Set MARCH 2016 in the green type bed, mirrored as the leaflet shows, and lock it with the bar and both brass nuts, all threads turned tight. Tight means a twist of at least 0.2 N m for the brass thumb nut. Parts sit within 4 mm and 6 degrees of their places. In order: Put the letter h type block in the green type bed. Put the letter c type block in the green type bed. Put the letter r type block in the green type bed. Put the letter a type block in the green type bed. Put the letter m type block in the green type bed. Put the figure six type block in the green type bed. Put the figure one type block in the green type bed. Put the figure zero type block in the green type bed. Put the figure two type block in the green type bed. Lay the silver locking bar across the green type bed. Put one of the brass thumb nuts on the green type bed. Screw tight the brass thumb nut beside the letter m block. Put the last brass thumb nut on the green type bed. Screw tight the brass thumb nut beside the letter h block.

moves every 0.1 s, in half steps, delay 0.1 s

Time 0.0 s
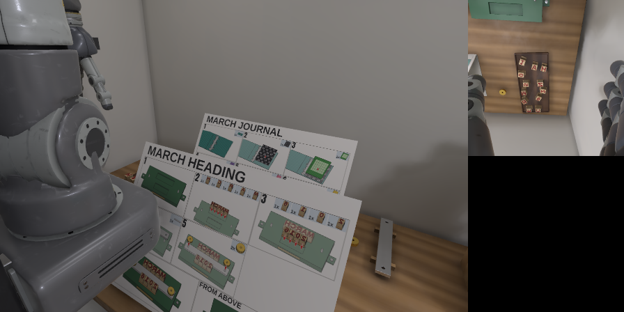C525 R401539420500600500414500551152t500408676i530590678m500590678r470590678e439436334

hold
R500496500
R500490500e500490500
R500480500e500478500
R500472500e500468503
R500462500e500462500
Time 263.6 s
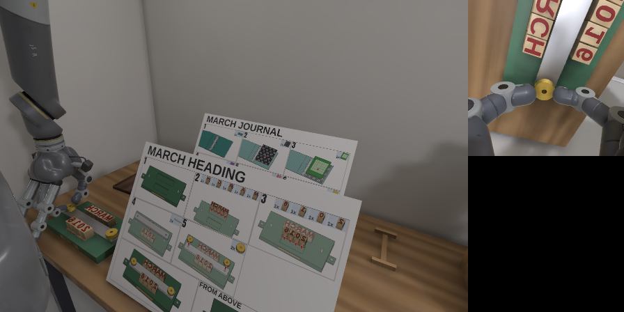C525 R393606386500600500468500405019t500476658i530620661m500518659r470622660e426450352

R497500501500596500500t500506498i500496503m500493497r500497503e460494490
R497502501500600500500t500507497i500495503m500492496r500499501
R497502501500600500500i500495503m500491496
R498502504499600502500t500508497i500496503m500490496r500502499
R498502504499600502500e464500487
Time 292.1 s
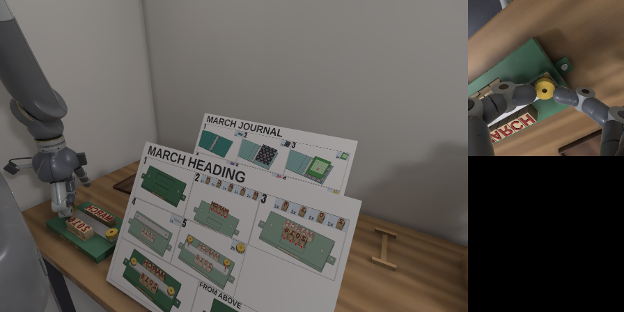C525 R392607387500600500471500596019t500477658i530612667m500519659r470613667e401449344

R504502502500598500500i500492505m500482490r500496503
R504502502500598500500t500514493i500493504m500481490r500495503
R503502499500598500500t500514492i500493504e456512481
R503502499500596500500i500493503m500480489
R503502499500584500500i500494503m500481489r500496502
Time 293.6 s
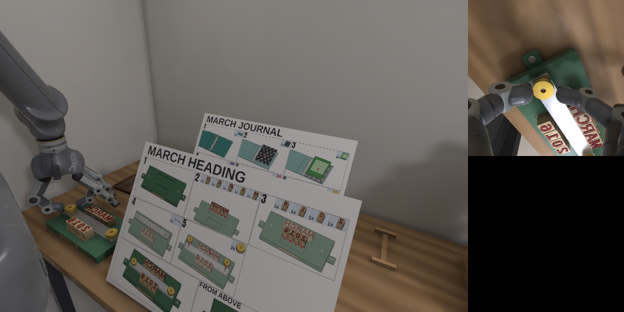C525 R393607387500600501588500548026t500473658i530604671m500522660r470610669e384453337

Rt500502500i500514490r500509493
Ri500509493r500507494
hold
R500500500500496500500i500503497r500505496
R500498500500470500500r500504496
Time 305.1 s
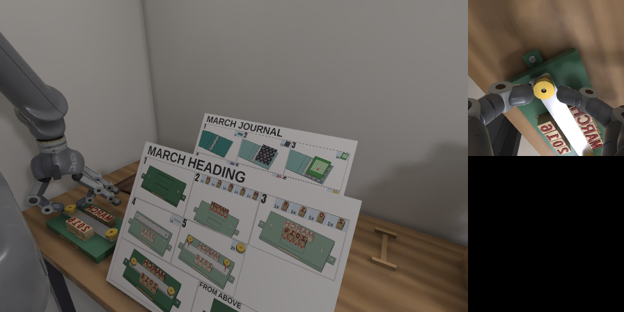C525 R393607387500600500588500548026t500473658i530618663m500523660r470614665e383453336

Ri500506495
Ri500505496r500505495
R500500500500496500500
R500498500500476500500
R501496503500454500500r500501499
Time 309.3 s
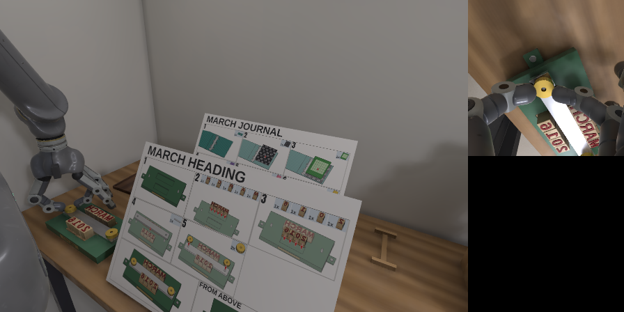C525 R393606387499600500588500548018t500476660i530594676m500517661r470597676e384453336

Rt500496500m500504500
Rt500495500m500505500
Rt500497499i500514493m500505499r500513492
Rt500500499i500520489r500517490
Rt500502499i500522486r500516490
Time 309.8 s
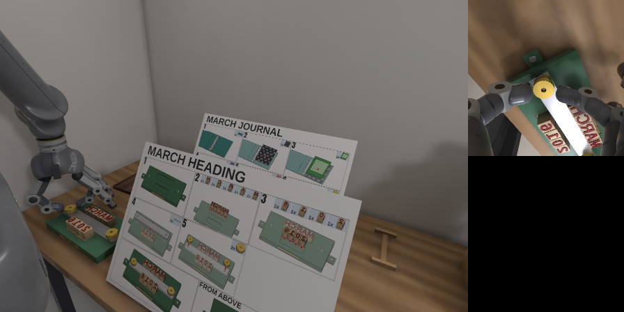C525 R393607387500600500588500548027t500472659i530602673m500523661r470603672e383453336

Ri500516489r500515489
Ri500511492r500511491
Ri500506495r500508493
Rt500501500m500499500
Ri500502498r500502498
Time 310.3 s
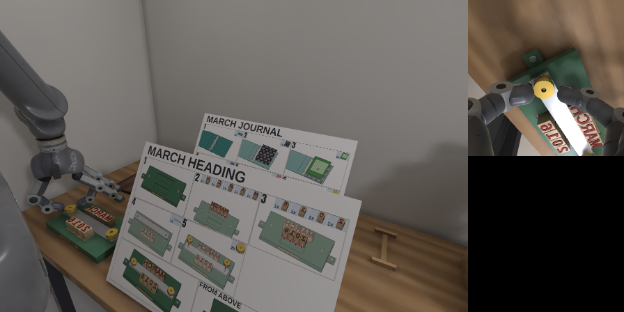C525 R393607387500600500588500548027t500474658i530622659m500524660r470623658e383453336

Ri500503497
R500498500500496500500
R500498500500478500500r500501500
R499498502500456500500i500504496
R501498503500436500500
R500498500500428500500
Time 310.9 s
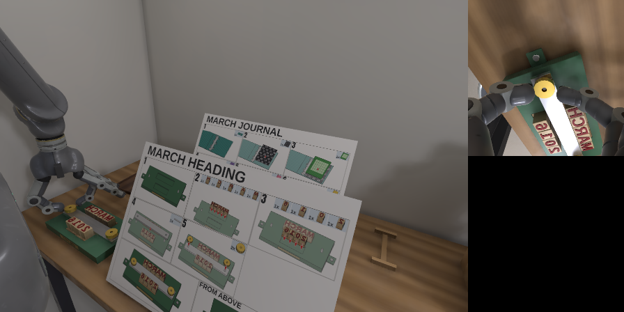C525 R393606387500600500578500563025t500474658i530622660m500523660r470625656e386452337

R500500500500434500500e522494510
R500502500500446500500t500504500i500503497m500496500
R500502500500470500500t500505500m500495500
Rm500495500
R502498501500500500500t500499499i500503497m500495500
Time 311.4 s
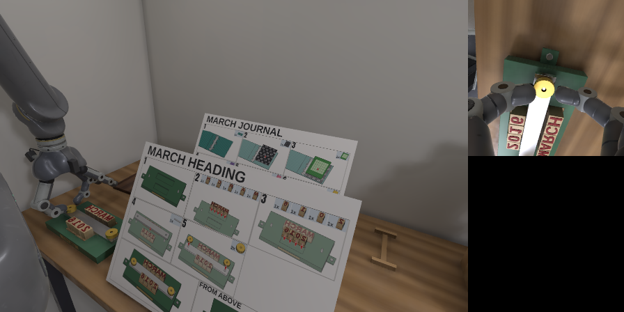C525 R393606387500600500535500594020t500476659i530621660m500520660r470625657e392450340

R501500503t500499499m500495500
Rt500503497i500503497m500495497r500499501
Rt500511495i500500499m500488493r500496504
Rt500516492i500497503m500480487r500492506
Rt500517491i500494505m500478485r500492507
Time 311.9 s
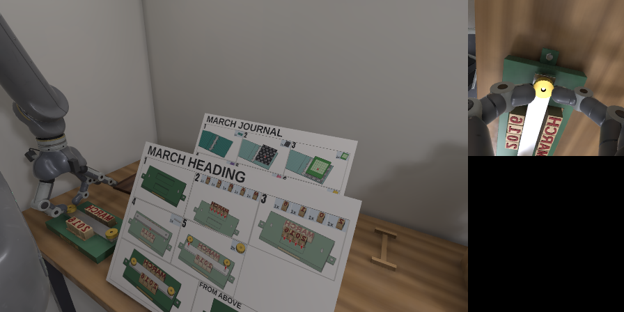C525 R393606388500600500534500594018t500475658i530619662m500517660r470624658e392450340

Rt500518491i500494504m500476485r500492506
Ri500494505r500492506
Ri500495504r500492506
Ri500493504m500475484
Ri500496502
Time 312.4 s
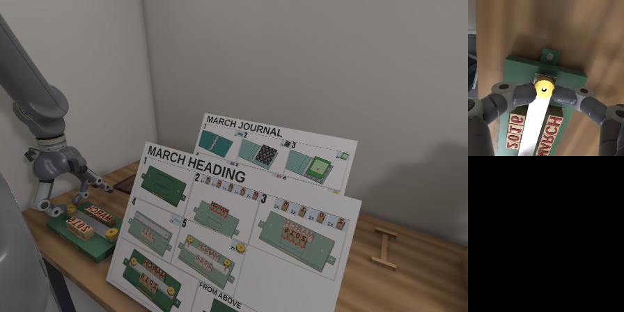C525 R393606387500600500535500594017t500476659i530611668m500517661r470608671e392450340

R502500501500502500500
R502500501500512500500
R502500501502524501500
R502500501503536499500
R500500500501544498500
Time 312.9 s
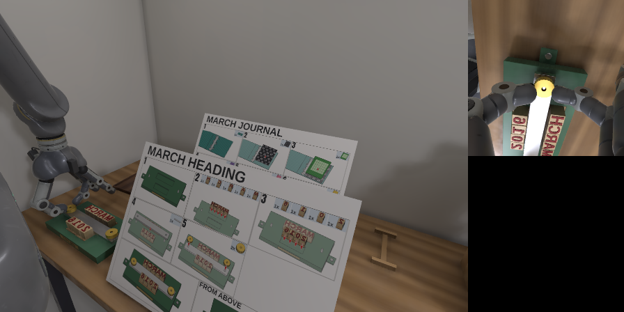C525 R393606387499600500543500590017t500477659i530601675m500517661r470609670e391450340

R500500500500546500500
R500502500500548500500
R501502498500548500500
R500502500500544500500
R501502498500536500500
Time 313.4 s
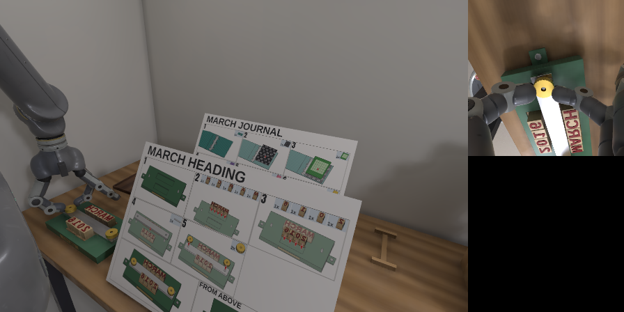C525 R393606387500600500576500565018t500476660i530601675m500517661r470609670e386452337

R501502498500528500500
R501502498500516500500
hold
hold
Rt500510495i500504498m500487493
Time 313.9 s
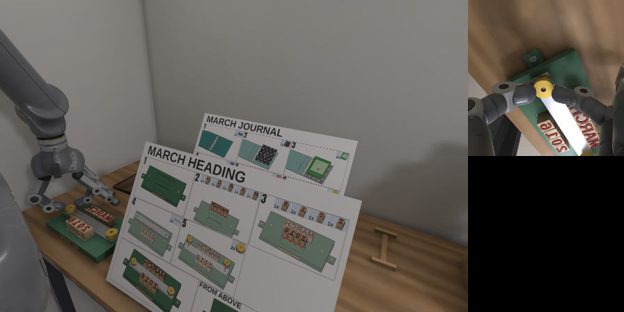C525 R393606387499600500587501548017t500476660i530601675m500517661r470609670e384453336

Rt500500499i500501500m500499500
Rt500498500m500501500
Rt500497500m500503500
Rt500496500m500505500
Rt500497499i500509494m500506499r500507495
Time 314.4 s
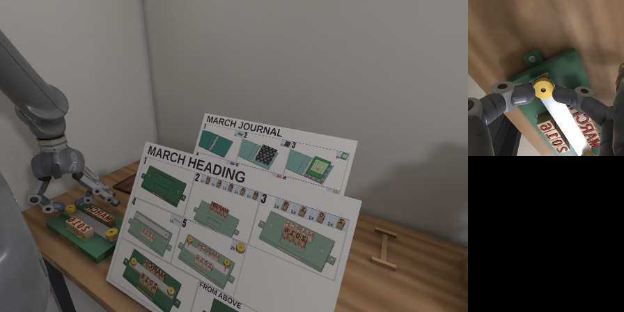C525 R393606387499600500588500548021t500474660i530600675m500518661r470609670e384453336

Rt500500499i500516490
Ri500520486r500506495
Rt500502499r500506495
Ri500507495
Ri500505495r500507494
